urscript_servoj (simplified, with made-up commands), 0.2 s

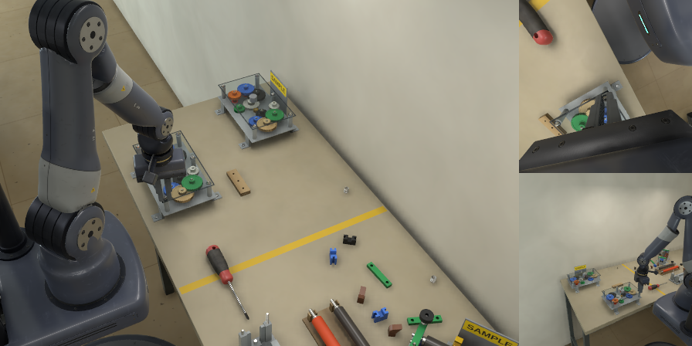R joints -35 25 123 0 33 138, 286 160 909, -1 0 -100, -97 22 1, 8. Torso joints 534. Base. Camera 78 -800 1907, 31 65 -70, 90 -43 -1
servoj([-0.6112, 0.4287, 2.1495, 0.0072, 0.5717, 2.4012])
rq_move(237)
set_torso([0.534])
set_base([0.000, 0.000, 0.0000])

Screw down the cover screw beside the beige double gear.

servoj([-0.6155, 0.4250, 2.1526, -0.0021, 0.5682, 2.8583])
rq_move(202)
